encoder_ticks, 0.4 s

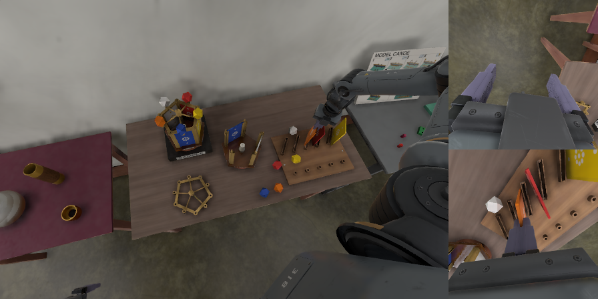R joints 67 88 -118 79 -40 8 -26, 241 -674 163, 0 0 -100, -94 -35 0, 3. L joints -10 7 12 111 38 -105 7, 341 399 195, 1 0 -100, 82 -58 0, 94. Torso joints 638. Base. Camera 203 -41 956, 29 -28 -92, -69 -72 0
2810,3053,707,2944,1598,2140,1749,3,1930,2132,2183,3312,2483,852,2129,94,638,0,0,2048

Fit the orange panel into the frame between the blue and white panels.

2833,3080,735,2977,1549,2120,1717,0,1930,2132,2183,3312,2483,852,2129,94,638,0,0,2048
